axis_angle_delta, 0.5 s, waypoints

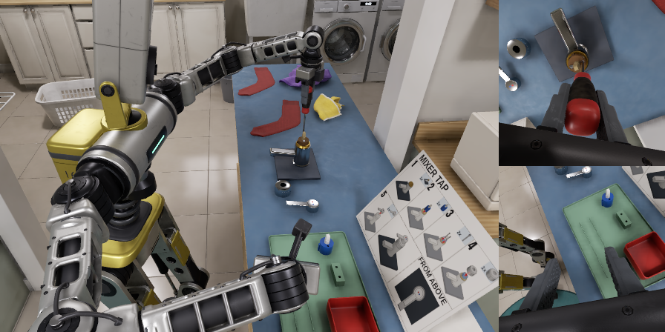R 448 -211 274, 0 71 -71, 100 0 1, 55. L 444 492 283, -1 0 -100, 41 91 0, 29. Base. Camera 456 -671 882, -14 77 -62, 98 18 0

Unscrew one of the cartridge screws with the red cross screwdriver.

right position: 0.0 0.0 0.0
left position: 0.0 0.0 0.3; rotation: 0.00 0.00 -1.00 31.0; gripper: 1.9
